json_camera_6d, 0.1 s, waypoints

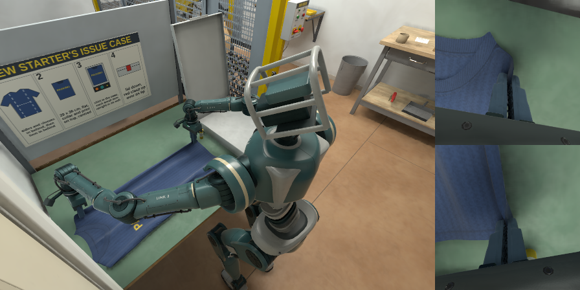R -130 -24 1256, 4 80 60, -71 -40 58, 3. L -561 281 935, -7 85 52, -70 -41 58, 4. Base. Camera 907, 2 -71 -70
{"right": {"position": [-0.130, -0.024, 1.256], "rotation": [-0.706, 0.446, -0.550, -0.707, -0.404, 0.580], "gripper": 0.003}, "left": {"position": [-0.561, 0.281, 0.935], "rotation": [-0.713, 0.324, -0.622, -0.698, -0.414, 0.584], "gripper": 0.004}, "base": [0.000, 0.000, 0.000]}

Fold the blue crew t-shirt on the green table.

{"right": {"position": [-0.138, -0.025, 1.265], "rotation": [-0.706, 0.447, -0.549, -0.707, -0.404, 0.580], "gripper": 0.003}, "left": {"position": [-0.570, 0.279, 0.944], "rotation": [-0.718, 0.316, -0.620, -0.694, -0.397, 0.601], "gripper": 0.004}, "base": [0.000, 0.000, 0.000]}
